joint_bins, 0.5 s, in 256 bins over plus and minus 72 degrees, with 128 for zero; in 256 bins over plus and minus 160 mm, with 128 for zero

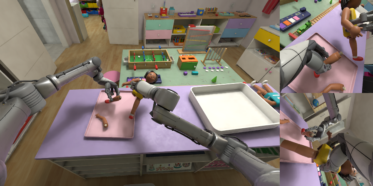R joints 26 29 -47 121 2 -53 12, 619 -28 898, 62 8 -78, 46 77 45, 66, tips 12 9 134, 25 91 135, 7 91 135, -11 47 61. L joints 63 38 -60 67 112 -80 8, 630 130 832, -78 -20 -60, -55 68 49, 17, tips 16 -33 134, 26 -67 135, 7 -66 135, -11 -47 60. Torso joints 690. Base. Head -3 46. Camera 137 -4 1389, 69 -4 -72, -5 -100 0

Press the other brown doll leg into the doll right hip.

139 116 119 125 114 89 128 126 128 128 128 128 128 128 128 128 128 128 128 128 128 135 120 141 136 136 179 7 128 128 128 128 128 128 128 128 128 128 128 128 128 128 128 128 128 128
